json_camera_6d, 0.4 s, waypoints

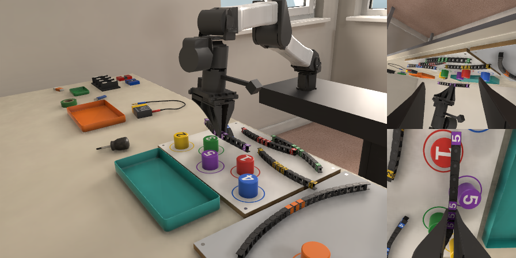R 66 5 783, -5 94 34, -85 14 -51, 10. L 458 -15 702, -73 49 47, -10 61 -79, 75. Camera 392, -6 -92 -39
{"right": {"position": [0.066, 0.005, 0.783], "rotation": [0.527, 0.317, -0.789, -0.849, 0.144, -0.509], "gripper": 0.010}, "left": {"position": [0.458, -0.015, 0.702], "rotation": [0.674, 0.623, 0.398, -0.099, 0.609, -0.787], "gripper": 0.075}}

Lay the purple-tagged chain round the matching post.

{"right": {"position": [0.049, 0.005, 0.764], "rotation": [0.506, 0.294, -0.811, -0.854, 0.040, -0.519], "gripper": 0.007}, "left": {"position": [0.458, -0.015, 0.702], "rotation": [0.674, 0.623, 0.398, -0.099, 0.609, -0.787], "gripper": 0.075}}
